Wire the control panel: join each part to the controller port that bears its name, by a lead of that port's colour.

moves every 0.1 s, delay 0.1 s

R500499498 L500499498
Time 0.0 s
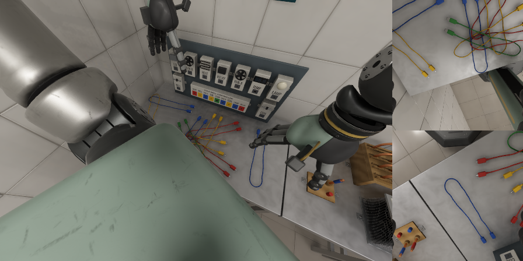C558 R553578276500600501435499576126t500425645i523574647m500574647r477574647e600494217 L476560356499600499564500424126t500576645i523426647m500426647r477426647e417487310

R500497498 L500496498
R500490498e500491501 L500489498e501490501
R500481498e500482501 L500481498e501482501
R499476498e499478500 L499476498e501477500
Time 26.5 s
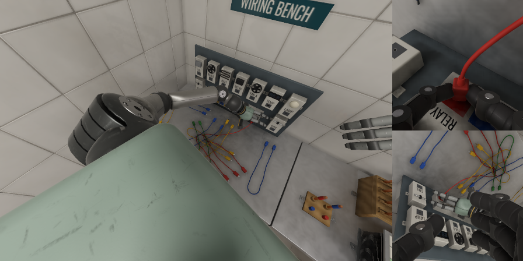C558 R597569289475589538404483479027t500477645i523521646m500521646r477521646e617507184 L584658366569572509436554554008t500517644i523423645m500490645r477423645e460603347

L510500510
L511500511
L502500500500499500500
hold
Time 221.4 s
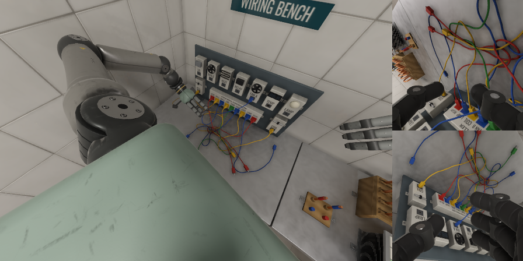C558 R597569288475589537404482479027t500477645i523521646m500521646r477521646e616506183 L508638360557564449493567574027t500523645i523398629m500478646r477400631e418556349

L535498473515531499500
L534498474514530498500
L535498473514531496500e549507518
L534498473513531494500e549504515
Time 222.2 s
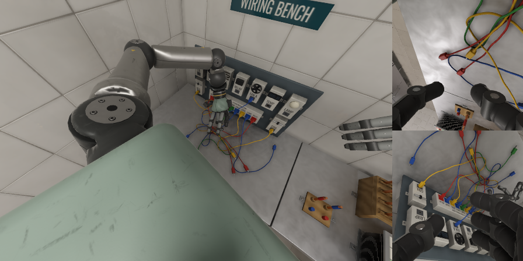C558 R597569288475589538404482479027t500477645i523521646m500521646r477521646e616507183 L535639340518582445566531568027t500523645i523398629m500478646r477400631e452562362

L528527472508528488500
L524541473506525489500
L516547479504519491500
L510544485502513494500
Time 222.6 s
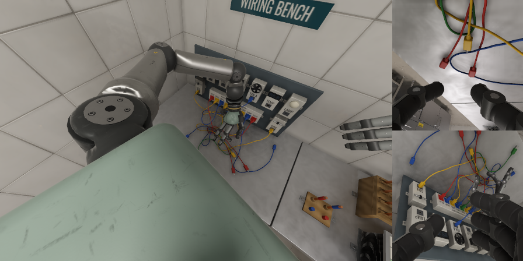C558 R597569288475589538404482479027t500477645i523521646m500521646r477521646e616506183 L549652327509586449594509532027t500523645i523398629m500478646r477400631e472568361

L504535490501508496500
L502524493501504497500
L500511496
hold
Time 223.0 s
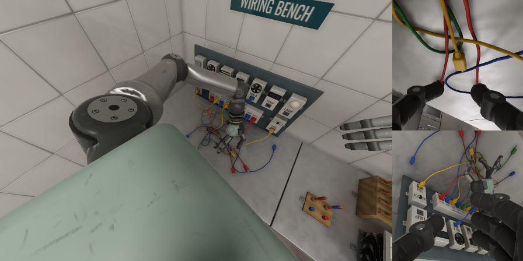C558 R597569288475589538404482479027t500477645i523521646m500521646r477521646e616506183 L551666324508586450598504521027t500523645i523398629m500478646r477400631e477573360

hold
hold
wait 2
L499499500
hold
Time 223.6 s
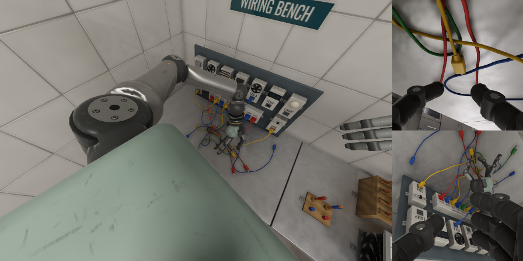C558 R597569288475589538404482479027t500477645i523521646m500521646r477521646e616506183 L551666323508586450598503522027t500523645i523398629m500478646r477400631e477573360

hold
hold
L500503496500494500500t500498500m500503500r500497498
L500508492499487500500t500496499i500501501m500505499r500498498
L500510490499484499500t500488496i500504504m500517494r500501500
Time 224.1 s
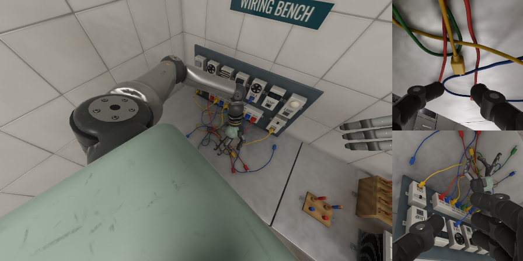C558 R597569288475589538404482479027t500477645i523521646m500521646r477521646e616506183 L551668322513586450595504531024t500522645i523398629m500480646r477399630e473575359

L500509490499484499500t500499500i500499500m500501500r500499499
L501509490499485499500t500494499i500501501m500508498r500501500
L501509491499486499500t500504502i500498498m500493503r500498498
L501509494499491499500m500495502
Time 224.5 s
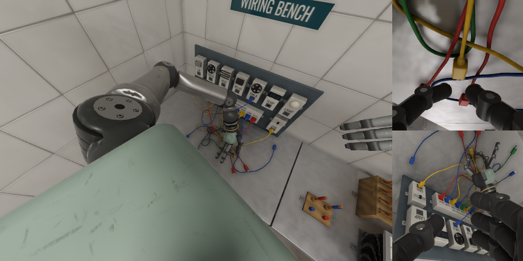C558 R597569288475589538404482479027t500477645i523521646m500521646r477521646e616506183 L552672319523585453587503549011t500517644i523399631m500487644r477399631e468579359

L500509498
L500509499499499499500
L499507500499501499500
L498504501499507500500r500499500
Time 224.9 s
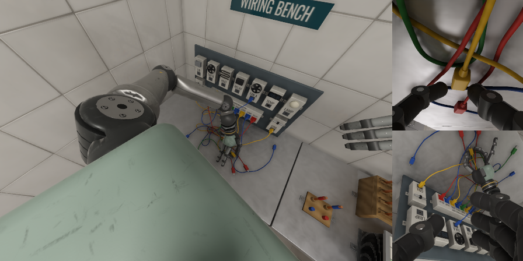C558 R597569288475589538404482479027t500477645i523521646m500521646r477521646e616506183 L552677318527584453585503553020t500520645i523400631m500482646r477398629e466582358

L498501503500512500500
L499499504500515500500t500501500
L499499504501515500500
L499499504501515500500e525492500
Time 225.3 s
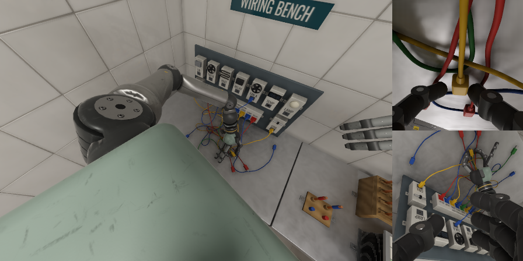C558 R597569288475589538404482479027t500477645i523521646m500521646r477521646e616506183 L552677319518584448593503538020t500520645i523400631m500482646r477397629e471581358

L498499503500515500500t500498500i500498498m500501500
L498500502500509500500t500495500m500504500
hold
Lt500495500m500505500
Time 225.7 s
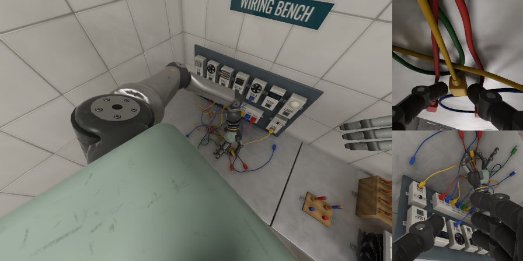C558 R597569288475589538404482479027t500477645i523521646m500521646r477521646e615506183 L551677321509584446598503522016t500518645i523400632m500484646r477397629e479579358

Lt500495500m500505500
Lt500494498m500510497
Lt500480490i500501500m500530484r500503503
Lt500468481i500503503m500545468r500506505
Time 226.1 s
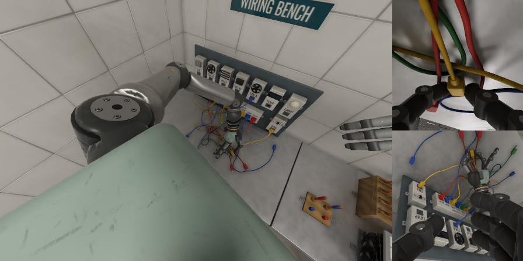C558 R597569288475589538404482479027t500477645i523521646m500521646r477521646e616506183 L551677321509584446598503522011t500515645i523401632m500486647r477398629e479579358

L499499499t500467479i500506505m500546465r500508506
L499496499t500473485i500507505m500540474r500507505
L500492498t500479490i500508506m500532482r500506505
L501488496t500484493i500507505m500525487r500507504
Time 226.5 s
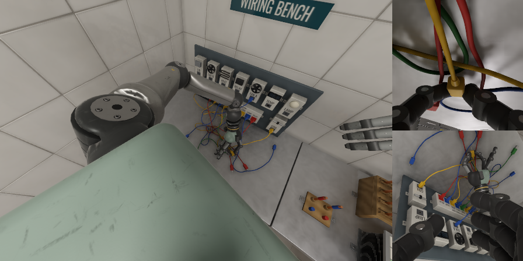C558 R597569288475589538404482479027t500477645i523521646m500521646r477521646e616506183 L551676321509584446598503522009t500513644i523407637m500487646r477406636e479578358

L502485494i500505503r500507504
L505483490i500502501r500507504
L506484487m500526487r500507504
L504490490i500502501r500507504
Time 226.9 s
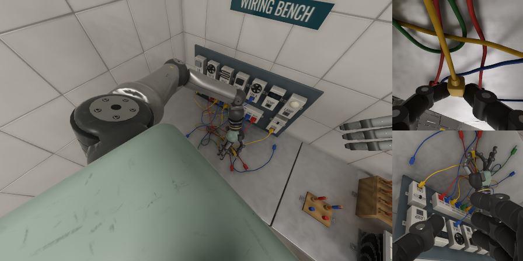C558 R597569288475589538404482479027t500477645i523521646m500521646r477521646e616506183 L552670318510584447597503522010t500514644i523413641m500486646r477413640e478576358

Li500503502r500507504
Lr500506503
hold
L499499498
L502499490499500500500i500499499
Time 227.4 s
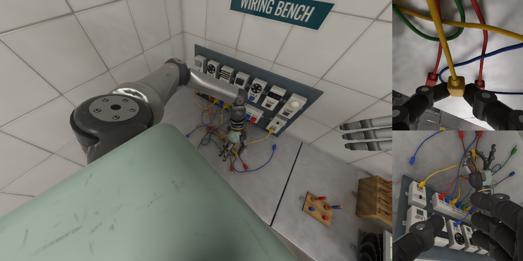C558 R597569288475589538404482479027t500477645i523521646m500521646r477521646e616506183 L553669316509584446598503522010t500514644i523416643m500486646r477421645e478576359

L505500481
L508501473498500500500
L510501468497500499500i500501501
L511500465497500499500i500503501
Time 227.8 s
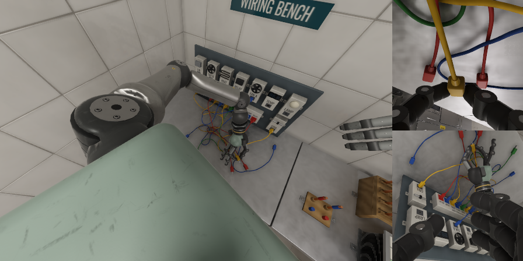C558 R597569288475589538404482479027t500477645i523521646m500521646r477521646e616506183 L555669309509583445598504522010t500514644i523415642m500486646r477422645e481578357

L511500465497500499500
L510502465497500499500i500499499
L510504466497500499500i500502501
L509506467497500499500i500504502
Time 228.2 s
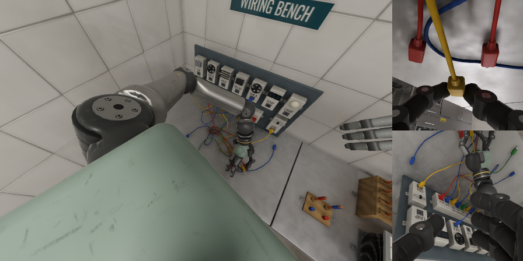C558 R597569288475589538404482479027t500477645i523521646m500521646r477521646e616506183 L561670293510580441598503521010t500514644i523417643m500486646r477422645e487584353

L509507469497500499500i500504502
L507510474
L505512483499500500500
L503513488i500501500
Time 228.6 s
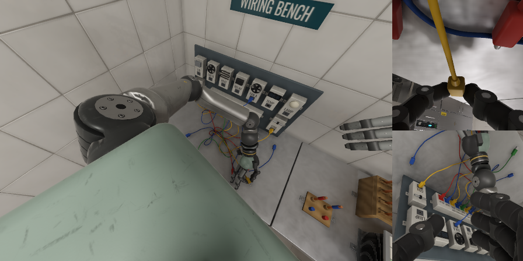C558 R597569288475589538404482479027t500477645i523521646m500521646r477521646e616506183 L565674281511578438598503521010t500514644i523420645m500486646r477422645e492590349

L502511492t500487495m500520491
L500507495t500496499m500507498
L497506497t500501500i500503502m500499500
Li500502501
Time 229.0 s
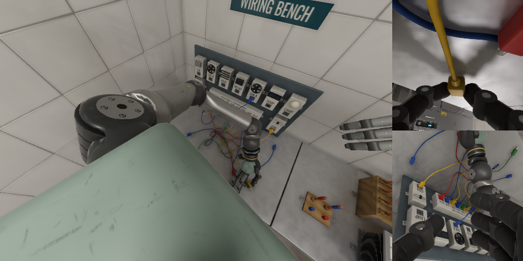C558 R597569288475589538404482479027t500477645i523521646m500521646r477521646e616506183 L566677278509577437598505521011t500515645i523416642m500486647r477422645e495591347

L497503498t500501499
Li500504502m500500499
L497500499t500503500i500503502m500498500
L497494500t500507500i500498500m500494500r500492496
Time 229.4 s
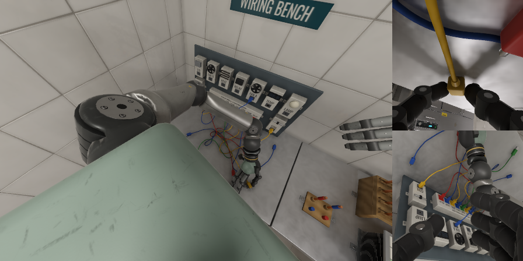C558 R597569288475589538404482479027t500477645i523521646m500521646r477521646e616506183 L566677278509577437598506521014t500516644i523415642m500484646r477422645e495591347

L497487502501501498500t500508500i500492495m500493500r500486492
L497481508505504499500t500505500i500486491m500496500r500486492
L496477513508506500500i500491494r500487491
L496480513508506501500i500492494r500488491
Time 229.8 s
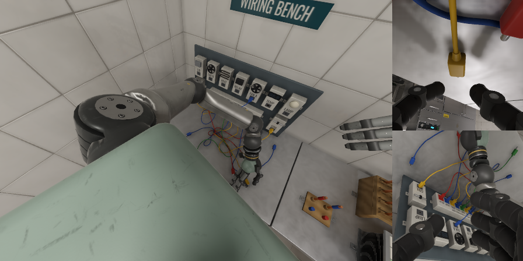C558 R597569288475589538404482479027t500477645i523521646m500521646r477521646e616506183 L565672280508579440598504518026t500523644i523410639m500478647r477411639e495588349

L496486510506505501500r500490492
L497492505504503501500i500494495
Lr500496497
Li500496496
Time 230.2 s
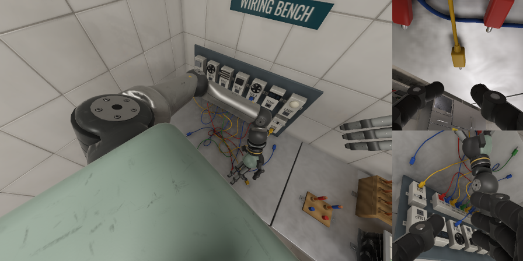C558 R597569288475589538404482479027t500477645i523521646m500521646r477521646e616506183 L564666285503585447599504511027t500523644i523401632m500478647r477399630e497581351

hold
L499500500500501500500i500498498
L499505500499503500500e505498498
L498512500499505500500i500498498
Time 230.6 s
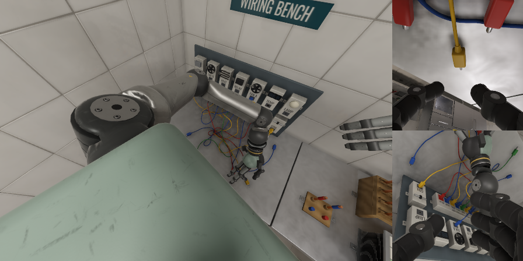C558 R597569288475589538404482479027t500477645i523521646m500521646r477521646e616506183 L564667285502585447599504510027t500523644i523401632m500478647r477397629e498581351

L498518500499506499500i500496496
L497521500498505499500
L498518500499503500500i500496496
L498514500t500499500m500502500
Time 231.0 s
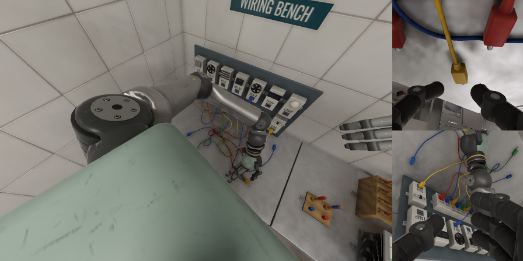C558 R597569288475589538404482479027t500477645i523521646m500521646r477521646e616507183 L563674285499584445600503503027t500523644i523401632m500478647r477397629e500583349

L499508500t500496500m500505500
hold
L498502500t500497501m500505500
Lt500496501m500505500
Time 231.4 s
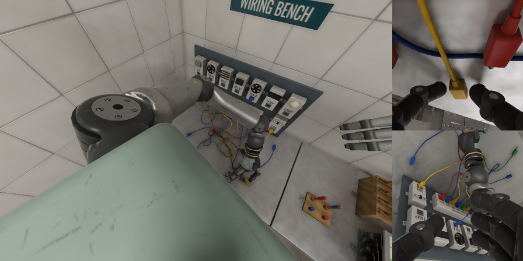C558 R597569288475589538404482479027t500477645i523521646m500521646r477521646e616507183 L563677285498584445600503502021t500521644i523401633m500482647r477397629e501585348

Lm500505500
Lt500495500m500505500
L497502499t500494500m500505500
L497501499t500498499m500501499
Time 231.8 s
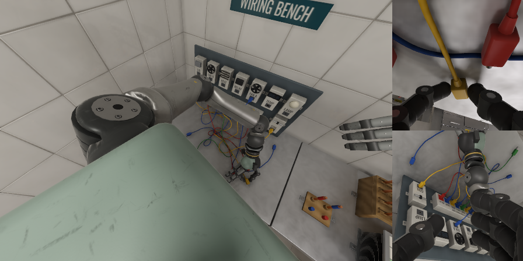C558 R597569288475589538404482479027t500477645i523521646m500521646r477521646e616507184 L563677285499583445600503502015t500519645i523401633m500487647r477397629e501585348

L497499499t500486494i500498498m500521490r500503502
L497496499t500474486i500501500m500538475r500505505
L498490500t500470483i500504503m500542469r500506505
L499485500t500476488i500506504m500535478r500506505
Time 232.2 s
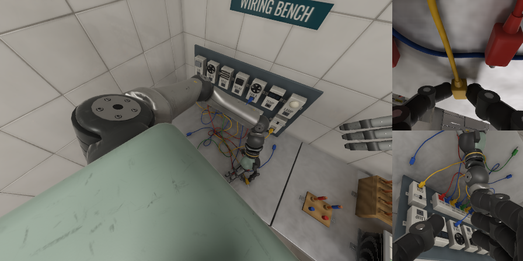C558 R597569288475589538404482479027t500477645i523521646m500521646r477521646e616507183 L563677285498584445600504502010t500517644i523403634m500489646r477400631e501585348

L499483499t500482492i500506504m500527485r500506505
L499484499t500485494m500523488r500506505
L499489499r500507505
hold
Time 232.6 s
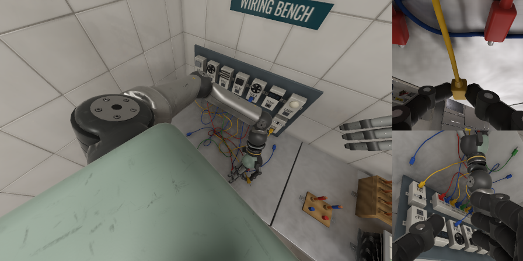C558 R597569288475589538404482479027t500477645i523521646m500521646r477521646e616506183 L563670285498584445600504502010t500517644i523415642m500489646r477407637e500581350

hold
Lr500503502
L499498500r500503502
L498490502500499500500
L496481506500497500500
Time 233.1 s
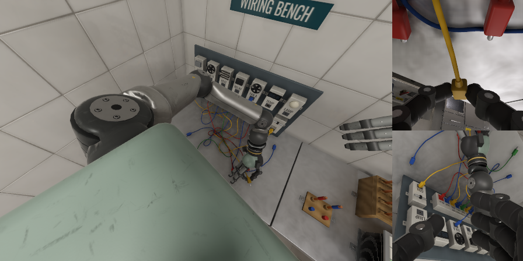C558 R597569288475589538404482479027t500477645i523521646m500521646r477521646e616507183 L563669285498584445600504502010t500517644i523416643m500489646r477413641e499581350

L492470512500494499500
L488461517500491499500
L483456527500486500500
L477456537499482500500t500483492m500526486r500499499
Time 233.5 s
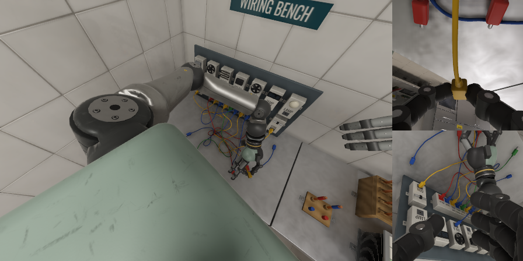C558 R597569288475589538404482479027t500477645i523521646m500521646r477521646e615507183 L560657290503584446599503511010t500517644i523416643m500489646r477414642e491576355

L473464545499478500500t500479490m500530482
L470473550499475500500t500476488m500535478r500500499
L468483552500473499500t500473485m500539473r500502501e427483502
L467488555500472499500t500473486m500538475r500504502e429481496
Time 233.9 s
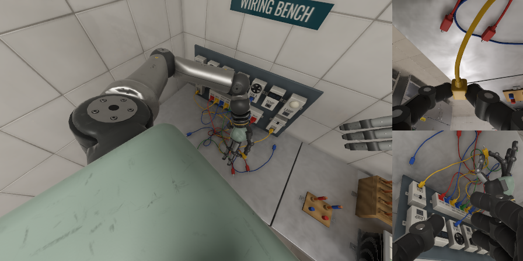C558 R597569288475589538404482478027t500477645i523521646m500521646r477521646e616507183 L550642308521584449591503542009t500516644i523416643m500489646r477414641e464568362

L468490554500473500500t500479490i500497498m500531482r500507504
L468491554500472500500t500485494m500523488r500506503
L468491554500472500500i500496498
L468490553501472499500r500501500
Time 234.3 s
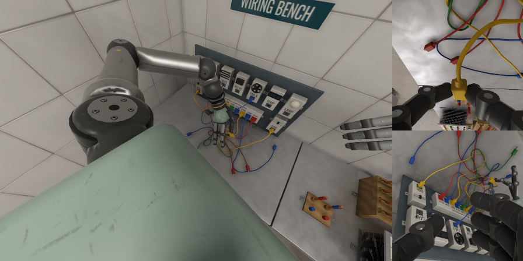C558 R597569288475589538404482478027t500477645i523521646m500521646r477521646e616506183 L535637336542583465561502579010t500516644i523417643m500489646r477420645e428558355

L468490554501472500500
L468490554501472500500i500497498r500501500
L469490552501472500500
L468490553501471500500
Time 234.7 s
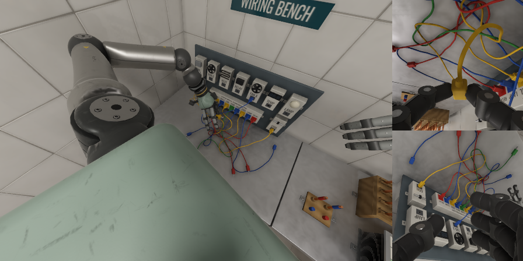C558 R597569288475589538404482479027t500477645i523521646m500521646r477521646e616506183 L521633360553584487523501597010t500517644i523412641m500489646r477422645e412551346

L469490553501472500500
L470490553501472500500i500501500
L470490553501472500500
L472490549501474500500i500502501
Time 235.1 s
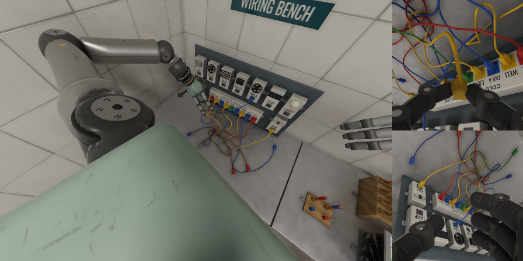C558 R597569288475589538404482479027t500477645i523521646m500521646r477521646e616506183 L509629381554584508485501599010t500517644i523412640m500489646r477422645e407548341

L482493529501484500500i500504502
L494497508i500505503
L500499499500499500500
Li500504502
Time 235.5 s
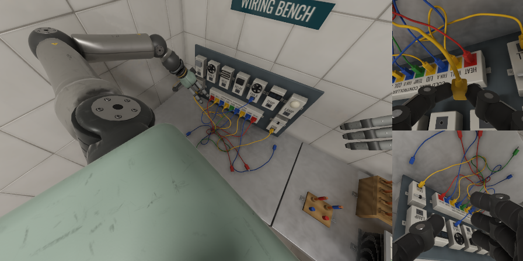C558 R597569288475589538404482479027t500477645i523521646m500521646r477521646e616506183 L501627395551584521461500592010t500517644i523416642m500489646r477422645e405546339

Li500502501
hold
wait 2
L500498497
hold
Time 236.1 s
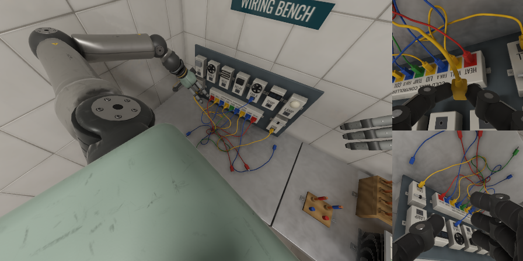C558 R597569288475589538404482479027t500477645i523521646m500521646r477521646e616506183 L502627395551584521461500592010t500517644i523419644m500489646r477422645e405547339

hold
hold
L487494521501488500500
L476490543501477500500
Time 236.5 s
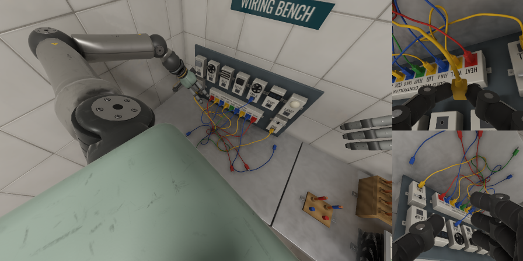C558 R597569288475589538404482479027t500477645i523521646m500521646r477521646e616506183 L501627396550584522459500591010t500517644i523419644m500489646r477422645e405546339

L476489548500476500500t500483492i500501500m500526486
L485491541500481500500t500479490m500530482
L496496532501488501500i500502501m500530483r500501500
L504501520501495501500t500484493i500503501m500523488
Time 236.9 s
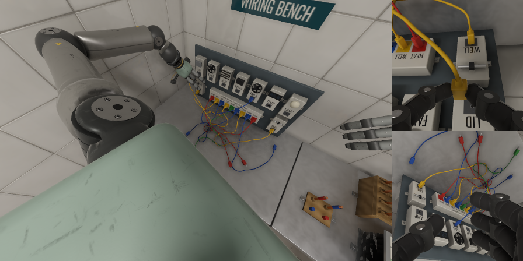C558 R597569288475589538404482479027t500477645i523521646m500521646r477521646e616506183 L492623416540584537432500573009t500516644i523420644m500489646r477422645e407547341

L505501508
L501499501
Lr500499500
hold
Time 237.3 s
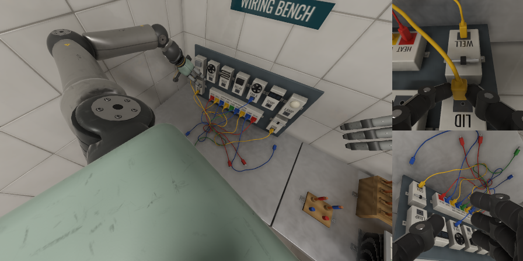C558 R597569288475589538404482479027t500477645i523521646m500521646r477521646e616506183 L494624420539584539431499572010t500517644i523423645m500489646r477423645e410549344

hold
hold
L501499500
L502499501
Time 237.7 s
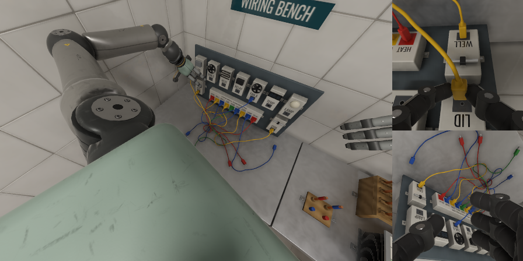C558 R597569288475589538404482479027t500477645i523521646m500521646r477521646e616506183 L494624421539584539431499572010t500517644i523423645m500489646r477422645e410549344

L503499502499500500500
L503499502
L503499502
L503499502500500501500
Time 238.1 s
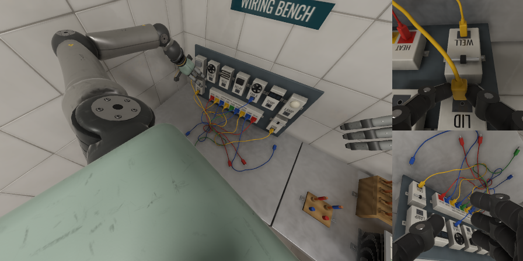C558 R597569288475589538404482479027t500477645i523521646m500521646r477521646e616506183 L495624422539584538431500572010t500517644i523423645m500489646r477422645e412550345

L503499502499500501500
L503499502
L503499502
L503499502
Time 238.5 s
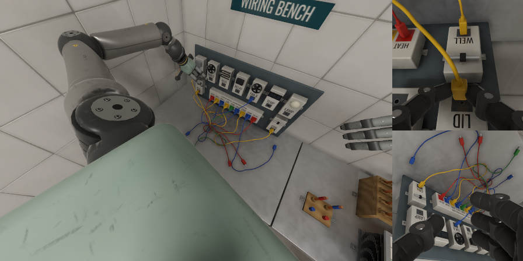C558 R597569288475589538404482479027t500477645i523521646m500521646r477521646e616506183 L496625424538585537431500572010t500517644i523423645m500489646r477422645e414551347

L503499503
L503499503
L503498503
L503498503
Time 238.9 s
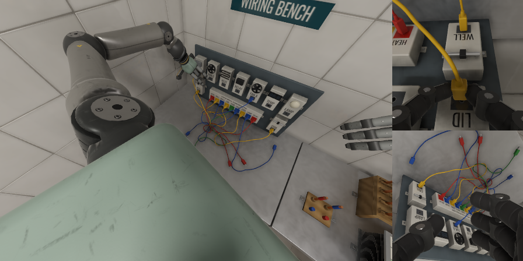C558 R597569288475589538404482479027t500477645i523521646m500521646r477521646e616506183 L498625426538585537431500572010t500516644i523423645m500489646r477422645e416552348

L504499503t500483492m500526486
L504499503
L505499504t500480490i500499500m500531482
L504500504t500476488m500535478
